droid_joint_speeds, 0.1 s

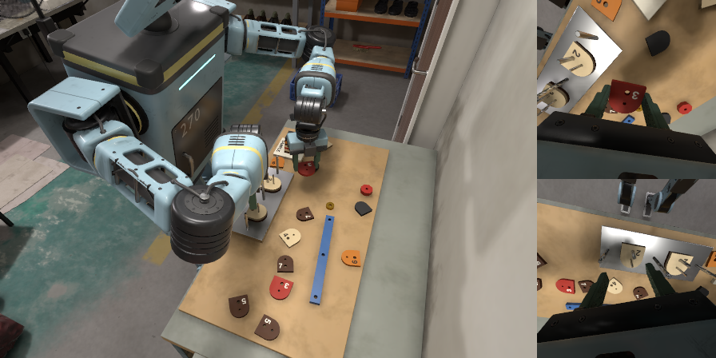R joints 100 26 -108 132 -102 77 -95, 265 -76 139, 0 1 -100, -39 92 0, 65. L joints 88 32 -94 115 75 -85 24, 366 104 122, 1 0 -100, 86 51 1, 54. Torso joints 508. Base. Camera 546 -603 840, -27 62 -73, 93 37 -4

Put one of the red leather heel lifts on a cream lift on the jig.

[0.00, 0.67, 0.02, 0.13, -0.05, 0.00, 1.16, 0.41, -0.20, -0.11, 0.09, 0.48, -0.15, -0.17, 2.10, 0.59, -0.003, 0.000, 0.000, 0.00]
